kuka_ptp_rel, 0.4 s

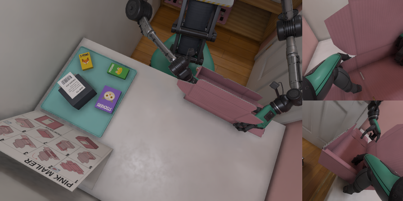R joints 53 15 -57 80 64 -65 -33, 499 68 816, 2 0 -100, 20 98 0, 81, tips 15 -1 124, 24 95 125, 7 94 124, -10 40 66, -21 39 60. L joints 29 37 -7 74 80 -63 -21, 576 299 837, -1 -50 -87, -95 27 -14, 77, tips 14 -1 125, 24 -93 125, 6 -92 125, -10 -40 66, -21 -39 59. Torso joints 258. Base. Camera 852 -42 1696, -27 -8 -96, -27 96 -1

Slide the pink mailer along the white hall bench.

R: PTP_REL {A1 -0.28, A2 0.94, A3 0.27, A4 0.97, A5 0.27, A6 -0.21, A7 -0.11}
R: GRIP(75.9)
R: SET_thumb({thumb_x -0.1, thumb_y 3.5, thumb_z -0.2})
R: SET_index({index_x 0.0, index_y -4.0, index_z -0.3})
R: SET_middle({middle_x 0.2, middle_y -4.3, middle_z 0.0})
L: PTP_REL {A1 -0.11, A2 0.08, A3 0.05, A4 0.27, A5 -0.03, A6 -0.03, A7 0.17}
L: GRIP(79.8)
L: SET_thumb({thumb_x -0.2, thumb_y 2.0, thumb_z 0.0})
L: SET_index({index_x 0.0, index_y -0.1, index_z 0.6})
L: SET_middle({middle_x 0.0, middle_y -1.9, middle_z 0.0})
L: SET_ring({ring_x 0.2, ring_y -0.9, ring_z -1.1})
